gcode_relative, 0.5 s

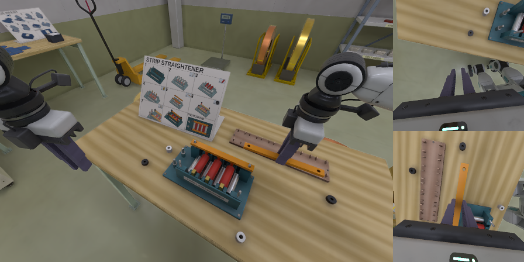R 437 -225 138, 0 0 -100, -93 37 -1, 20. L 332 328 178, 0 0 -100, -7 -100 0, 18. Base. Camera 151 8 518, 70 7 -72, 10 -100 0

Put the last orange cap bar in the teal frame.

T1 G91 G1 X-38.7 Y126.4 Z0.1 A-0.3 B0.2 C-1.1 S0.2
